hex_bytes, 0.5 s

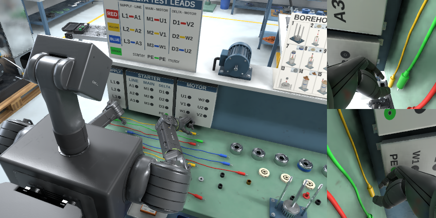R 156 857 945, 67 74 -2, 29 -24 93, 11, tips 12 23 105, 13 56 105, 5 37 62, -8 34 55, -18 33 50. L -273 858 1086, -57 75 33, -31 17 -94, 11, tips 12 -22 105, 13 -56 105, 5 -37 62, -8 -34 56, -18 -33 50. Base. Camera 889, 1 61 79, 100 -2 0

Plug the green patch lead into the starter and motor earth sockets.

8917BE8A98557FE7AADD880080080080080080080080080080080080080080080088E8278AB7B37FD843DBA800800800800800800800800800800800800800800800800800800
